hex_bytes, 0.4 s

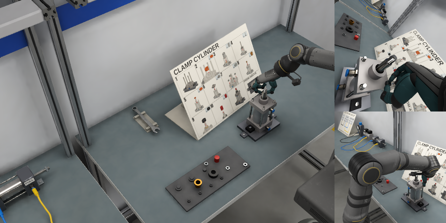R 329 1082 1111, 0 100 0, -99 0 14, 6, tips 16 26 90, 15 51 91, 5 38 60. Base. Camera 1220, -2 72 69, 100 3 0

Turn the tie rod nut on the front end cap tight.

800800800800800800ED47718158028837DC803800800800800800800
